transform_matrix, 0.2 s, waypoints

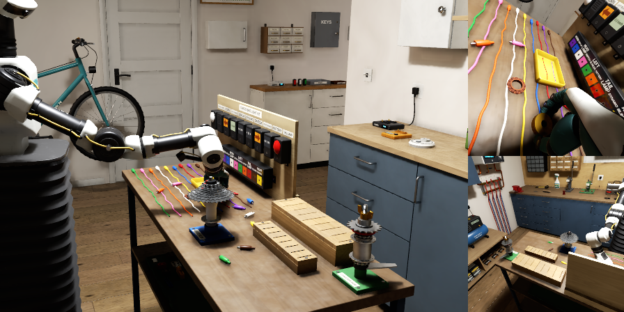R 631 -142 16, 0 0 -100, 35 94 0, 36, tips 15 22 124, 24 72 125, 6 73 125, -10 40 62, -21 40 55. Base. Camera 329 -1698 581, 23 94 -25, 97 -24 1
matrix: -0.937 0.350 -0.004 0.631 0.350 0.937 -0.001 -0.142 0.003 -0.003 -1.000 0.016; gripper: 0.036; thumb: 0.015 0.022 0.124; index: 0.024 0.072 0.125; middle: 0.006 0.073 0.125; ring: -0.010 0.040 0.062; little: -0.021 0.040 0.055
base: 0.000 0.000 0.000

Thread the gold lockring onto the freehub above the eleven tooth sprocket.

matrix: -0.937 0.350 -0.004 0.630 0.350 0.937 -0.001 -0.142 0.004 -0.003 -1.000 0.017; gripper: 0.021; thumb: 0.016 0.029 0.123; index: 0.024 0.069 0.125; middle: 0.006 0.070 0.124; ring: -0.010 0.040 0.059; little: -0.021 0.040 0.053
